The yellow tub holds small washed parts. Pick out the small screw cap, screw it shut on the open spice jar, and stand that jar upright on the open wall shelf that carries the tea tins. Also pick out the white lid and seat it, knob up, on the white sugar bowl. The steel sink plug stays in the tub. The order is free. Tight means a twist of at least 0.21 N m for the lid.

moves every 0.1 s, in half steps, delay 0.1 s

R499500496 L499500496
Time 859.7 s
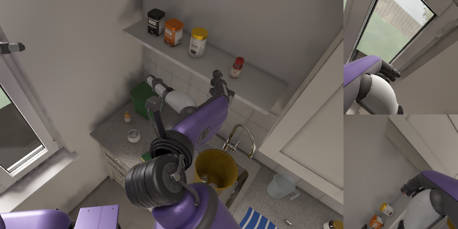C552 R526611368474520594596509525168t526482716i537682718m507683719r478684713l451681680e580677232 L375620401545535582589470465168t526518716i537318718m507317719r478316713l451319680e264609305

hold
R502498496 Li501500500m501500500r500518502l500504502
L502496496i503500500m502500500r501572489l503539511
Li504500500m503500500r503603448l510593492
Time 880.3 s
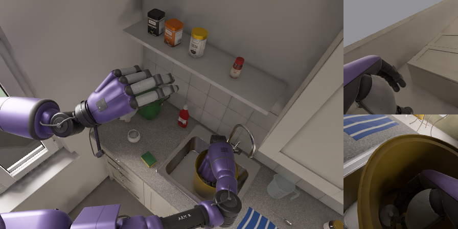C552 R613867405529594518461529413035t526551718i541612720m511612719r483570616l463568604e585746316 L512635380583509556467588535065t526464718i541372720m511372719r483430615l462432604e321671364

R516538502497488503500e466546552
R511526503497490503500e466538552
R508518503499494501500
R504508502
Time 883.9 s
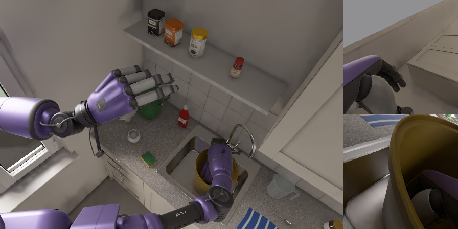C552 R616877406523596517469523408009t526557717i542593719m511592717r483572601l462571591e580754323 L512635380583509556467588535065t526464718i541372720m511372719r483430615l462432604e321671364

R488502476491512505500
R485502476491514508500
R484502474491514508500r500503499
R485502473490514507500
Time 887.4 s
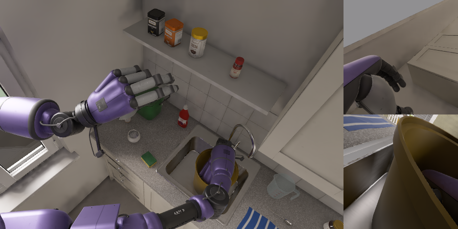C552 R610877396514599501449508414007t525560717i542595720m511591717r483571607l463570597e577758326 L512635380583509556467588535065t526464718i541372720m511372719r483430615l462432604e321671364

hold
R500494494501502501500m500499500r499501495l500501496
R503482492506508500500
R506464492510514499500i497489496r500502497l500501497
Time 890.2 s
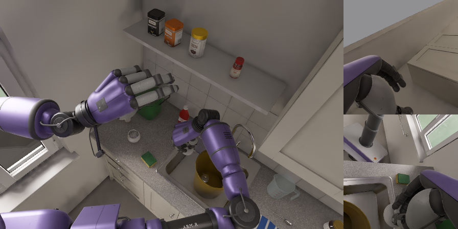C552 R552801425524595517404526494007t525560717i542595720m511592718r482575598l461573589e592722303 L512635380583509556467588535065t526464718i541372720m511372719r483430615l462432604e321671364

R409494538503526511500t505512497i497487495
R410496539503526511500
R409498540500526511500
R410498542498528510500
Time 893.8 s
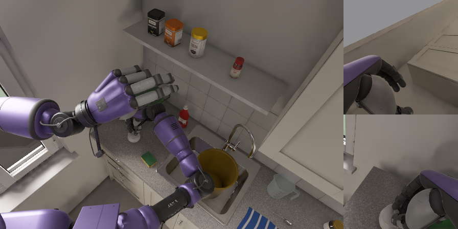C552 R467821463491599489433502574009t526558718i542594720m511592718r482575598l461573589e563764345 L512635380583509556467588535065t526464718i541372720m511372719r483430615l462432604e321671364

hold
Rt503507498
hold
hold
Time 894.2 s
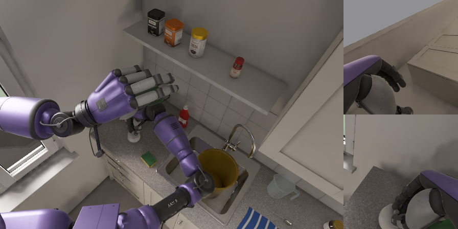C552 R468821463491599489433502574009t526558718i542594720m511592718r482575599l461573590e563763346 L512635380583509556467588535065t526464718i541372720m511372719r483430615l462432604e321671364

R500500497t503506499
R500502497t501503500i499497499
Rt500501500i500500501l500500501
R500498497t500499500i500502500m500502500l500500501
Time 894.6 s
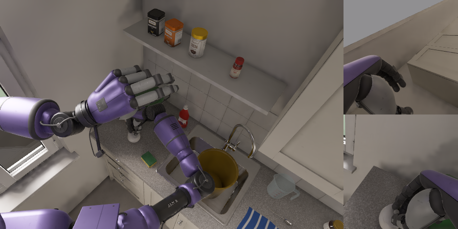C552 R467821463491599489433502574009t526558718i542595720m511592718r482575599l461573590e563763345 L512635380583509556467588535065t526464718i541372720m511372719r483430615l462432604e321671364

Rt500497499i500503499m500503500l501500500
Rt500496499i500506500m500505500l501500500
Rt500493500i501513501m500512501r500499503l501499502
Rt500497501i499510500m500512501r500496506l500500505
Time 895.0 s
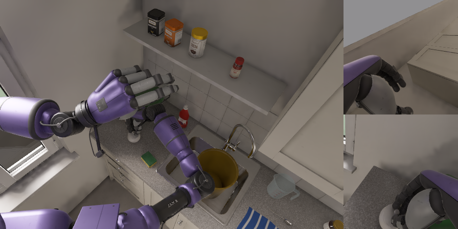C552 R467822463491599489433502574015t526556717i542598720m511595718r482575599l461573590e563763345 L512635380583509556467588535065t526464718i541372720m511372719r483430615l462432604e321671364

Rt500501501i499505499r500498505l501497508
Rt500505500r500495507l501499506
Rr500496506l502496506
R500486497t500495499i500508499m500509500r500497506l502498505
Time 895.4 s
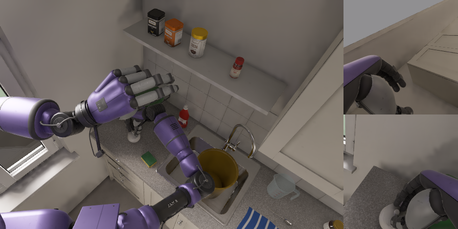C552 R467822463491599489433502574027t526554718i541607720m511607719r483571606l462570598e563763345 L512635380583509556467588535065t526464718i541372720m511372719r483430615l462432604e321671364

R499466499t500485500i500516499m500517500r500500504l501498505
R494446508503498497500t500481500i500519500m500520500r500501503
R487436518507496493500r500501502
R474442533514494489500r500501502
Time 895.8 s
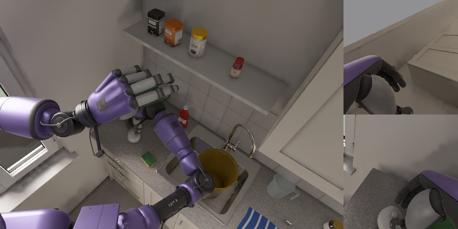C552 R467815464492599490432502574054t526542718i541622719m511622719r483569613l463568603e563761347 L512635380583509556467588535065t526464718i541372720m511372719r483430615l462432604e321671364

R462460550520492483500r500502502
R452480560524490482500
R452496563527488482500
R455506560527490482500
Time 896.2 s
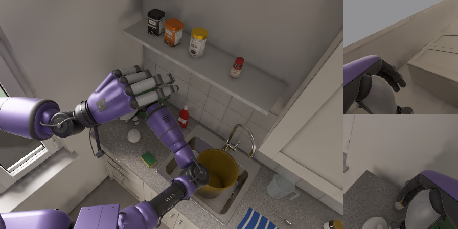C552 R460807475502600502428500570066t526536718i541627720m511628719r483570615l463568604e555760356 L512635380583509556467588535065t526464718i541372720m511372719r483430615l462432604e321671364

R459514553527492485500
R462514547526492489500
R468516539524492491500
R474514533521494493500
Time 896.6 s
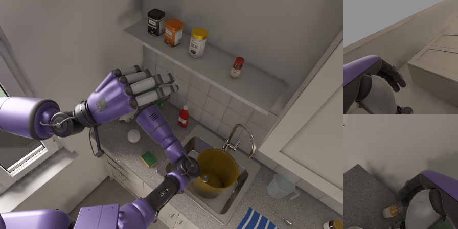C552 R451809491515597521423498564066t526536718i541628720m511628719r483571615l463568604e544763365 L512635380583509556467588535065t526464718i541372720m511372719r483430615l462432604e321671364

R477514528517494495500
R485510517513496496500e471510516
R493504504
R500500497
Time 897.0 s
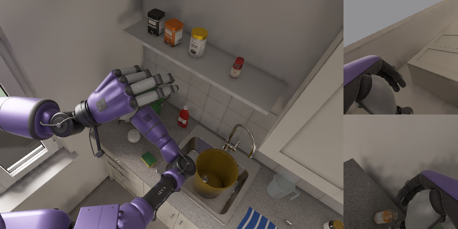C552 R448812497518594530421496561066t526536718i541628720m511628719r483571615l463568604e542764366 L512635380583509556467588535065t526464718i541372720m511372719r483430615l462432604e321670364

hold
hold
R501520501504500499500
R503542503509500495500
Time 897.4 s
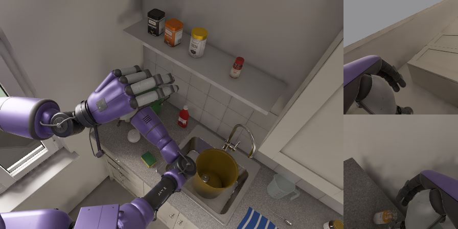C552 R448812497518593531421495561066t526536718i541628720m511628719r483571615l463568604e542764365 L512635380583509556467588535065t526464718i541372720m511372719r483430615l462432604e321671364

R504556504509500492500
R505552509509500495500
R507546507506500497500
R507538507504500499500
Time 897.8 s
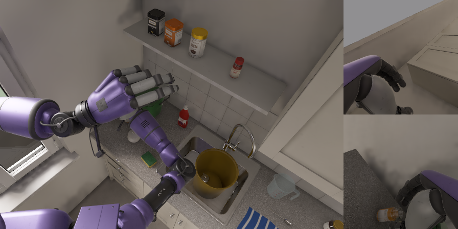C552 R449822499522591536421495561066t526536718i541628720m511628719r483571615l463568604e542769364 L512635380583509556467588535065t526464718i541372720m511372719r483430615l462432604e321671364

R506530506
R504522504501500499500
hold
R500500497
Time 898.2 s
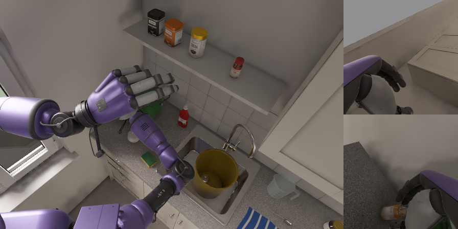C552 R450830501523590537421495561066t526536718i541628720m511628719r483571615l463568604e541772363 L512635380583509556467588535065t526464718i541372720m511372719r483430615l462432604e321670364

Rt500505500i500495500m500496500
Rt500512500i500487500m500489500
Rt500512500i500487500m500489500
Rt500511500i500488500m500489500
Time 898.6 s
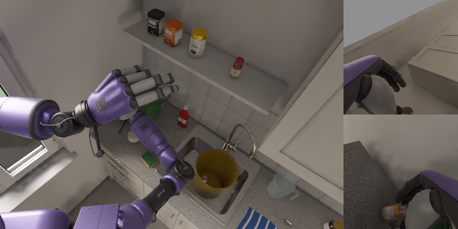C552 R450830501523590537421495561056t526541718i541622720m511624719r483571615l463568604e541772362 L512635380583509556467588535065t526464718i541372720m511372719r483430615l462432604e321671364

Rt500508500m500496500
Rt500503500i500498499m500496500
Rt501500499i500497499m500501500
Rt502511497i499491498m500495499r500500497l501501498
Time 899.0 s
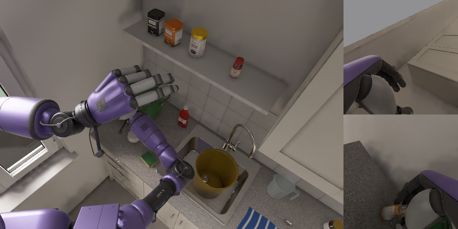C552 R450830501523590537421495561037t526550718i542613720m511614719r483571615l463568604e541772362 L512635380583509556467588535065t526464718i541372720m511372719r483430615l462432604e321671364

Rt503523493i498485496m500490496r500500495l501501495
Rt503534489i497482494m499485494r500500495
Rt503531490m499488495r500500495l501501496
Rt503530491i497482495r500501495l501501496
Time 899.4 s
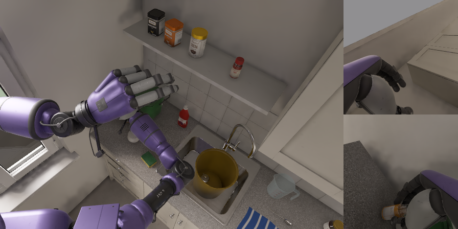C552 R450830501523590537421495561033t526552717i542611720m511611718r483570611l463569600e541772362 L512635380583509556467588535065t526464718i541372720m511372719r483430615l462432604e321671364

Rr500501495l501501496
Rr499501495l501501496
Rt504528492m500489496r499501495l500501496
Rt504527493i497483495m500490497r499501495l500501496
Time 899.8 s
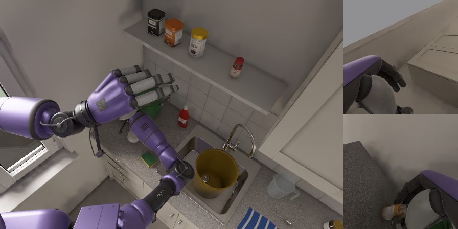C552 R450830501523590537421495561033t526552717i542612720m510611718r483571605l463571595e541772362 L512635380583509556467588535065t526464718i541372720m511372719r483430615l462432604e321671364

Rt503525493r500501496l500501496
R500496497t503524493i498484495m500491497r500502497l500501497
Rt503522494i498485496m500492497r500502498l500502498
Rt503521494i498486496m500493497r499502498l500501499
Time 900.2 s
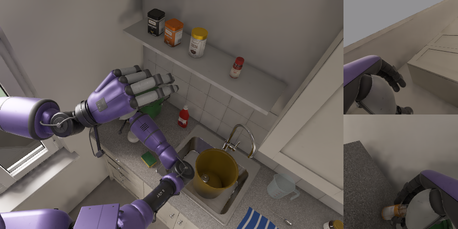C552 R450830501523590537421495561033t526552717i542611720m511611718r483572600l462572590e541772362 L512635380583509556467588535065t526464718i541372720m511372719r483430615l462432604e321671364

Rt503520495r499503498
Rt502519495i498487496
R500496497m499494497
R499486496t502518495m499494498
R497470491
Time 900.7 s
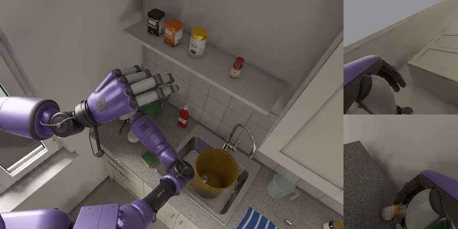C552 R450830501523590537421495561033t526552717i542611720m511611718r482575598l461573589e541772363 L512635380583509556467588535065t526464718i541372720m511372719r483430615l462432604e321671364

R492458477
R481458454t503520495
R472468433
R462482417
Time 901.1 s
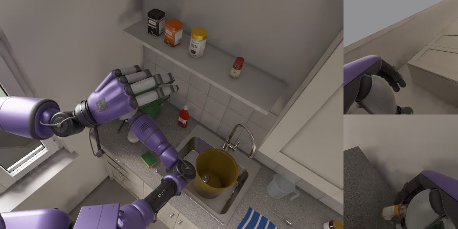C552 R448823497522590538421494561034t526551717i542611720m510611718r482575598l461573589e543770362 L512635380583509556467588535065t526464718i541372720m511372719r483430615l462432604e321671364

R461494410e497512497
R458502407e493514498
R461502410e487516501
R464504416e486516503
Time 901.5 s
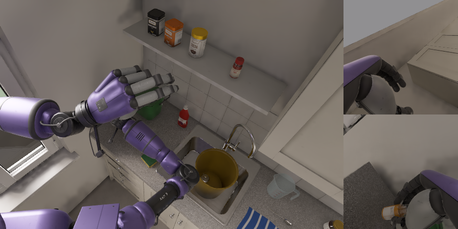C552 R440820478522589539421493561033t526552717i542611720m510611718r482575598l461573589e547772357 L512635380583509556467588535065t526464718i541372720m511372719r483430615l462432604e321671364

R468508426e483516505
R472518436e480520505
R478524451e480520505
R485532464e480518505
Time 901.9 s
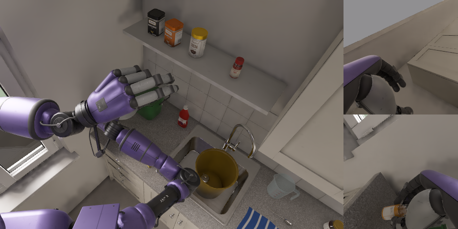C552 R433822462522589539421493561033t526552717i542611720m510611718r482575598l461573589e548776353 L512635380583509556467588535065t526464718i541372720m511372719r483430615l462432604e321671364

R491530479
R495526489
R497516494
hold
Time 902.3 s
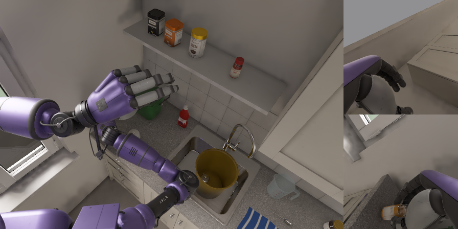C552 R431829458523590538421494561033t526552717i542611720m510611718r482575598l461573589e547779352 L512635380583509556467588535065t526464718i541372720m511372719r483430615l462432604e321671364

hold
hold
R502498496t501510498i499493498m500497499
Rt501500500i500499500m500499500l500500501
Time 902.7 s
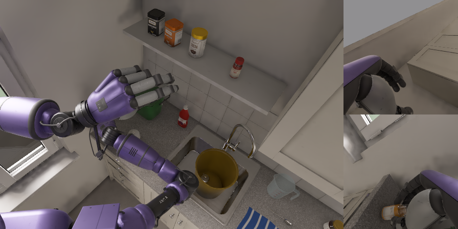C552 R430830457523590538421495561033t526552717i542611720m510611718r482575598l461573589e547779352 L512635380583509556467588535065t526464718i541372720m511372719r483430615l462432604e321671364

Rt500499500i500502500m500502500l500500501
Rt500498500i500503500m500503500l501500500
Rt500497500i500504500m500504500l501500500
Rt500492500i500509500m500508500r500499503l501499503
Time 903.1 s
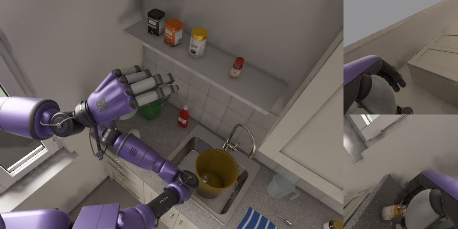C552 R431830457523590537421495561038t526549717i542614720m510613718r482576598l461573589e548779352 L512635380583509556467588535065t526464718i541372720m511372719r483430615l462432604e321671364

Rt500488500i500513500m500512501r500500506l502495505
Rt500491500m500511501r500498507l501498505
Rr500496511l501498508
Ri499501499r500497509l501499507
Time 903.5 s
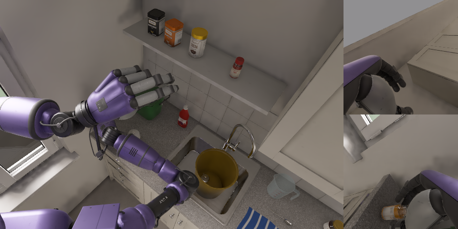C552 R431830457523590537421495561063t526538717i542627720m510626719r482574604l462570595e548779352 L512635380583509556467588535065t526464718i541372720m511372719r483430615l462432604e321671364

Rr500501506l501500505
Rr500500504l501500503
Rl501500503
hold
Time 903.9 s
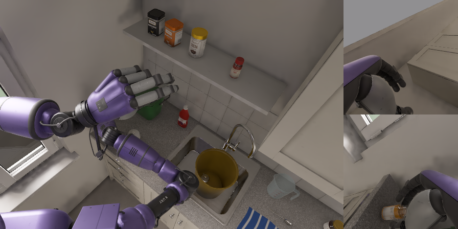C552 R431830457523590537421495561064t526537717i541627719m510627719r482573613l462569601e548779352 L512635380583509556467588535065t526464718i541372720m511372719r483430615l462432604e321671364

Rm501500500r500499502l501499502
Rr500499501
hold
R499496499 L500494494e491514508
R499488499e483504508 L500486494e490490501
R500476497e480498505 L500476494e487466495
